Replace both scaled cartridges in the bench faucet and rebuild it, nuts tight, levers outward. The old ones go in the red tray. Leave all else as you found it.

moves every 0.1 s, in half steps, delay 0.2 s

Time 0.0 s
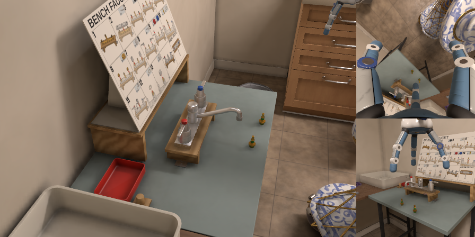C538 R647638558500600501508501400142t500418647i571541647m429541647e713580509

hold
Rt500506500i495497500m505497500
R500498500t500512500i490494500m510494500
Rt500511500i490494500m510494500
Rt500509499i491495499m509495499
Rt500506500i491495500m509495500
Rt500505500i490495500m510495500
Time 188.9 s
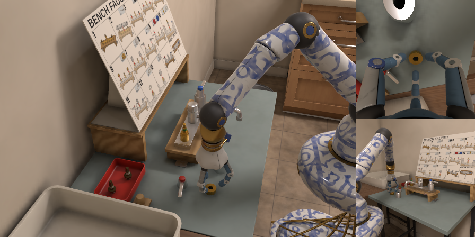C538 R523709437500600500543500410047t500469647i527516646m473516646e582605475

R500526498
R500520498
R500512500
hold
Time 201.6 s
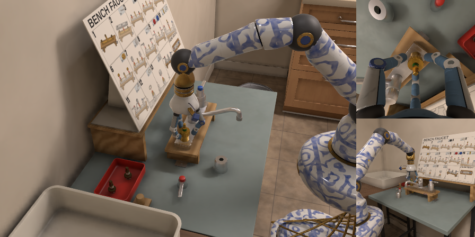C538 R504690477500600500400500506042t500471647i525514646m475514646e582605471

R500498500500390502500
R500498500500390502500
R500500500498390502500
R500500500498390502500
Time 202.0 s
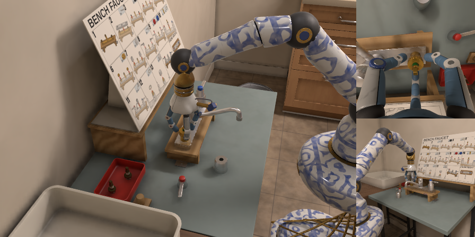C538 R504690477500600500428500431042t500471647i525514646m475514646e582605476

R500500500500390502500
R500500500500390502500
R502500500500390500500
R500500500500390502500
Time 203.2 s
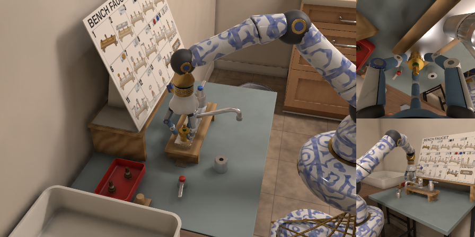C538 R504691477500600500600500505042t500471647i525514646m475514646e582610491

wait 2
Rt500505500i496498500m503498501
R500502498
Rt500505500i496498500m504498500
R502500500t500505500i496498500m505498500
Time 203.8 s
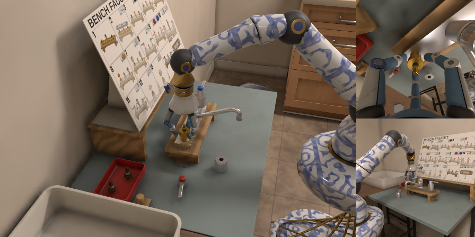C538 R504691477500600500600500508041t500472647i525514646m475514646e582610491

Rt500501500i500500501m505498500
R500500500500506500500m505498500
R500500500500544500500t500505498i495497498m504498498
R500500500500586500500t500511496i487493494m510494495
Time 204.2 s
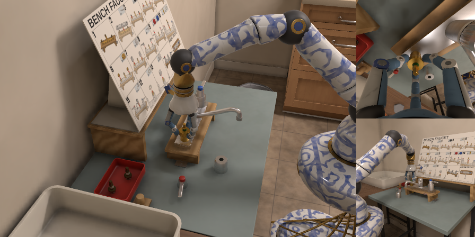C538 R504691477500600500600500508033t500475647i522512647m479512647e582610491

R500500502500606498500t500514495i483491492m513491493
R500500500500610498500t500515494i483490491m514489492
R502498500500612498500t500516494i482490491m516488491
R502498500502610498500t500516493i481489490m517488490
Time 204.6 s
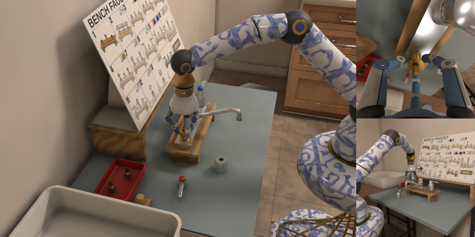C538 R504691477500600500590500457031t500476647i521512646m481512647e582608488

R502500500502610498500i482489490m517488490
R502498500500610498500
R502498500500610498500
R502498500500610498500
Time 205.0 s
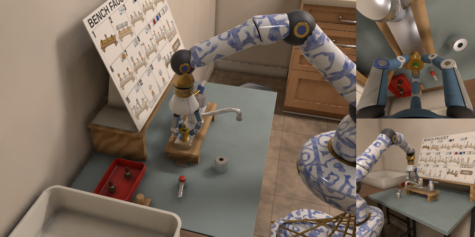C538 R504691477500600500529500404030t500477647i520512646m481512646e583606482

R502498500500610498500
R502498500500610498500
R502498500500610498500
R502498498500610498500
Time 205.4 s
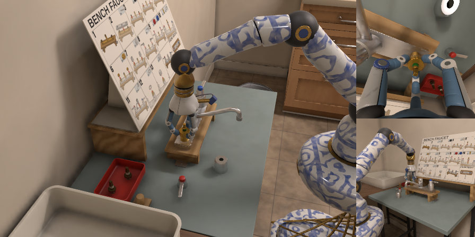C538 R504691477500600500448500414030t500477647i520512646m480512646e583605478

R502498498500610498500
R502500498500610498500
R502500498500610498500
R502498500500610498500
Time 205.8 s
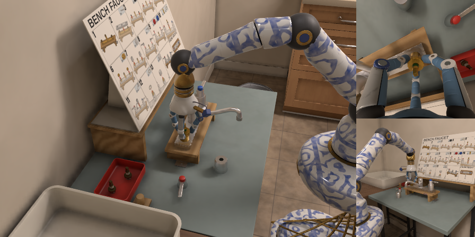C538 R504691477500600500402500480030t500477647i520512646m481512646e582605473

R502498498500610498500i483488490m516487490
R502498498500610498500
R502498498500610498500
R500500498500610498500
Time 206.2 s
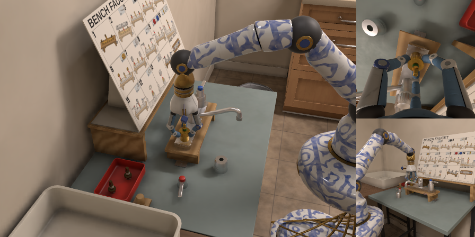C538 R504691477500600500419500559030t500477647i520512646m481512646e582605468

R500500498500610500500
R502498498502610500500
R502498498502610498500
R500500500500610498500
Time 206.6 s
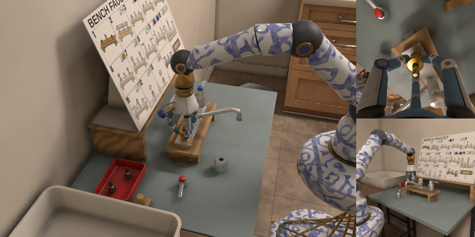C538 R504691477500600500489500599030t500477647i520512646m481512646e581606463

R500498500500610498500
R500498500500610498500
R500500500502610498500
R500498500502610498500
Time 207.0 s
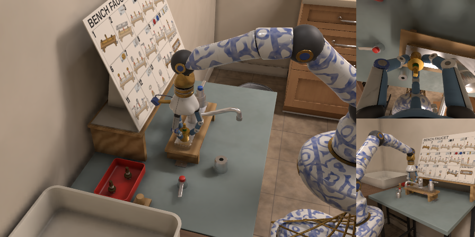C538 R505691477500600500566500575030t500477647i520512646m481512646e580607458

R500498500502610498500i483488491m515486491
R500498500500602498500
R500498500500564500500
hold
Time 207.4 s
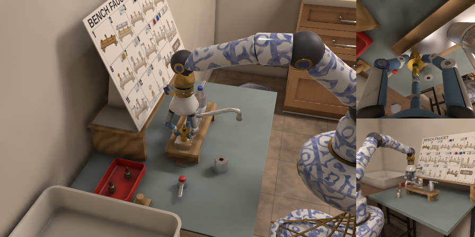C538 R504691476500600500600500502030t500477647i520512646m481512646e580609453

hold
hold
hold
hold
hold
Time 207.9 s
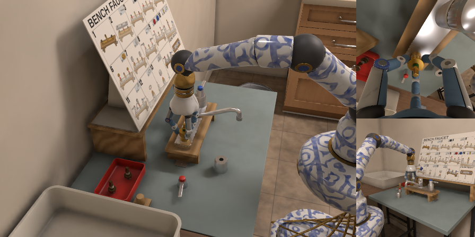C538 R504691476500600500597500475030t500477647i520512646m480511646e579609451

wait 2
R500496500t500508497i491493496m508493496
R500494500t500499500i499500500m501500500
Ri501500500m499500500
Rt500499500i501501500m499500500
Rt500498499i501501499m498500499
R502500502500494498500i502501499m498501499
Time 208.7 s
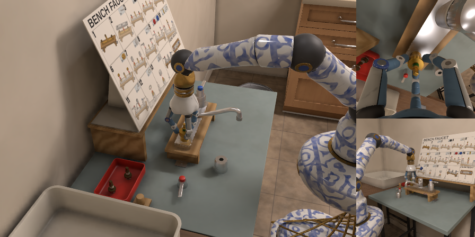C538 R504690476500600500597500475034t500475647i522513647m479512647e579609451

R502500502500454500500t500496500i503501500m497502500
R500498500500412502500t500497500i502501500
R500498500500394502500
R500500500500392500500t500499500i501501500m499501500
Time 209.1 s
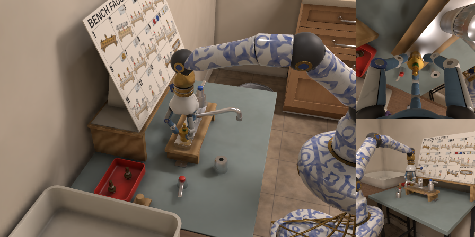C538 R505690477500600500600500498039t500472646i524514646m476513646e580609452

R500498500498390500500
R500498500498390502500
R500500500500390502500m499500500
R502500500500390502500
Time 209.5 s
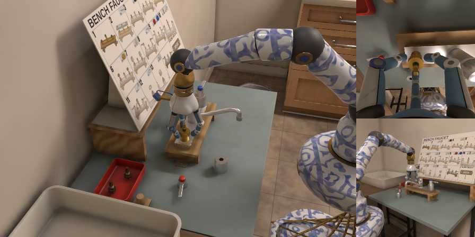C538 R504690477500600500570500572042t500471646i525515646m475514646e580607457

R500498500498390502500
R500498500498390502500
R500500500500390502500
R500500500500390502500
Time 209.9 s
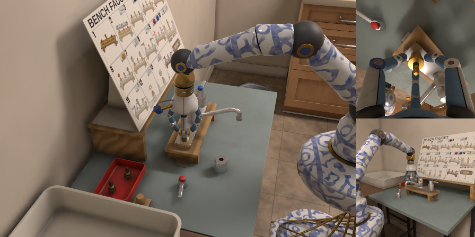C538 R504690477500600500494500600042t500471646i525515646m475514646e581606462

R500500502498390500500
R500500502498390500500
R500500500500390502500
R500498500500392502500
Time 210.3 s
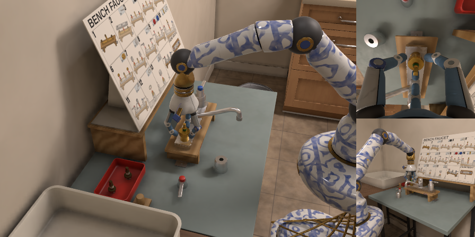C538 R504690477500600500422500563042t500471646i525515646m475514646e582605467

R500498500500390502500
R500500500498390502500
R502500500498390502500
R502500500500390500500
